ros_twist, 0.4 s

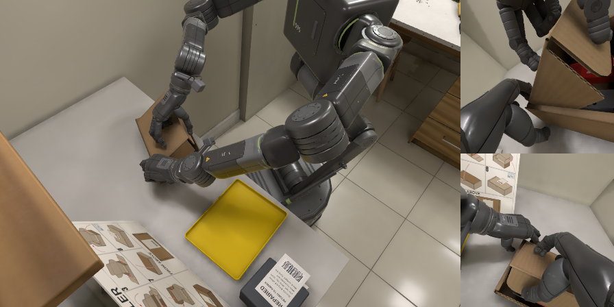R 527 125 957, -8 30 -95, 99 12 -5, 68, tips 15 3 124, 24 86 126, 7 86 125, -9 40 66, -22 39 59. L 599 184 870, 19 -20 -96, -68 67 -28, 51, tips 15 -14 124, 24 -80 125, 6 -80 125, -10 -40 66, -22 -39 60. Base. Camera 572 712 1664, -20 -55 -81, -94 33 1

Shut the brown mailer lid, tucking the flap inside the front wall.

right_twist: {linear: {x: -0.012, y: -0.002, z: -0.027}, angular: {x: 0.03, y: -0.23, z: -0.01}}
right_gripper: {position: 0.053}
right_thumb: {thumb_x: 0.000, thumb_y: 0.010, thumb_z: -0.001}
right_index: {index_x: 0.000, index_y: 0.000, index_z: 0.000}
right_middle: {middle_x: 0.000, middle_y: 0.000, middle_z: 0.000}
right_ring: {ring_x: 0.000, ring_y: 0.000, ring_z: 0.000}
right_little: {little_x: 0.000, little_y: 0.000, little_z: 0.000}
left_twist: {linear: {x: 0.000, y: 0.000, z: 0.000}, angular: {x: 0.00, y: 0.00, z: 0.00}}
left_gripper: {position: 0.051}
left_thumb: {thumb_x: 0.000, thumb_y: 0.000, thumb_z: 0.000}
left_index: {index_x: 0.000, index_y: 0.000, index_z: 0.000}
left_middle: {middle_x: 0.000, middle_y: 0.000, middle_z: 0.000}
left_ring: {ring_x: 0.000, ring_y: 0.000, ring_z: 0.000}
left_little: {little_x: 0.000, little_y: 0.000, little_z: 0.000}
cmd_vel: {linear: {x: 0.000, y: 0.000}, angular: {z: 0.000}}
